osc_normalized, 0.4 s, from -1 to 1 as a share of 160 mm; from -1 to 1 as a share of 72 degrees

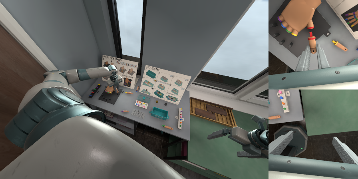R 445 -321 244, 1 0 -100, 0 -100 0, 128. L 459 497 95, 0 0 -100, 94 -35 0, 19. Base. Head 35 52. Camera 116 44 815, 50 35 -79, 58 -82 0

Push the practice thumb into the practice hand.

[0.000, 0.000, 0.000, 0.000, 0.000, 0.000, -1.00, 0.001, 0.011, -0.202, 0.001, -0.003, 0.000, 1.00, 0.000, 0.000, 0.000, 0.000, 0.000]
